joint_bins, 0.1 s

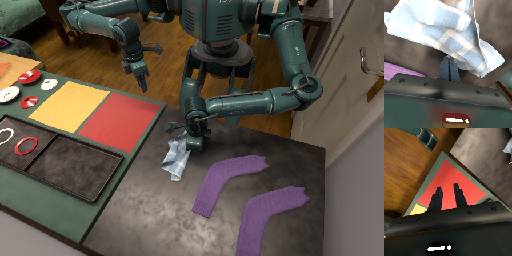R joints 87 52 -81 128 -89 96 -64, 350 -175 894, 1 0 -100, 64 77 0, 28. L joints 71 26 -82 90 73 -90 -17, 473 85 773, 0 -1 -100, -99 -16 0, 2. Torso joints 304. Base. Camera 833 240 1414, -55 -26 -79, -36 93 -5

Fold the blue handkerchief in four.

128 128 128 129 128 128 128 64 131 128 130 135 129 123 135 10 128 128 128 128
